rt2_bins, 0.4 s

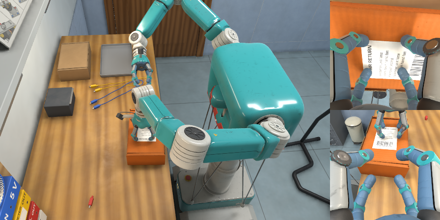R 440 -127 170, -2 92 -39, 72 -25 -64, 46, tips 0 -30 123, 30 0 123, 0 29 123, -30 0 123. L 456 79 87, 4 0 -100, 69 -72 3, 64, tips 0 37 123, 38 0 123, 0 -40 123, -38 0 123. Base. Camera 474 725 958, -11 -65 -75, -99 12 3

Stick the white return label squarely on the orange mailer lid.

0 128 128 128 128 128 128 162 128 128 128 128 128 128 128 128 128 128 128 128 128 128 140 128 128 128 133 128 128 128 128 128 128 128 129 128 128 128 128 128 128 128
